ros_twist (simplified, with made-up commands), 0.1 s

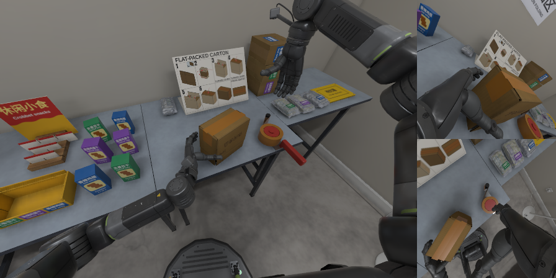R 544 -264 1099, -33 58 -75, 37 -65 -67, 96, tips 15 -36 106, 21 130 107, 4 130 108, -12 130 104, -31 125 84. L 475 -51 905, 55 -81 -22, -83 -56 0, 96, tips 15 29 113, 21 -121 115, 4 -121 117, -12 -120 113, -28 -118 92. Base. Head -6 46. Camera 95 -10 1372, 66 -7 -75, -11 -99 0

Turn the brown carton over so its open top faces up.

right_twist: {linear: {x: 0.000, y: 0.000, z: 0.000}, angular: {x: 0.00, y: 0.00, z: 0.00}}
right_gripper: {position: 0.096}
right_thumb: {thumb_x: 0.000, thumb_y: 0.000, thumb_z: 0.000}
right_index: {index_x: 0.000, index_y: 0.000, index_z: 0.000}
right_middle: {middle_x: 0.000, middle_y: 0.000, middle_z: 0.000}
right_ring: {ring_x: 0.000, ring_y: 0.000, ring_z: 0.000}
right_little: {little_x: 0.000, little_y: 0.000, little_z: 0.000}
left_twist: {linear: {x: 0.028, y: -0.036, z: -0.110}, angular: {x: -0.11, y: -0.04, z: 0.02}}
left_gripper: {position: 0.096}
left_thumb: {thumb_x: 0.000, thumb_y: 0.000, thumb_z: 0.000}
left_index: {index_x: 0.000, index_y: 0.000, index_z: 0.000}
left_middle: {middle_x: 0.000, middle_y: 0.000, middle_z: 0.000}
left_ring: {ring_x: 0.000, ring_y: 0.000, ring_z: 0.000}
left_little: {little_x: -0.005, little_y: 0.011, little_z: 0.009}
cmd_vel: {linear: {x: 0.000, y: 0.000}, angular: {z: 0.00}}
head: {pan: 0.00, tilt: 0.00}
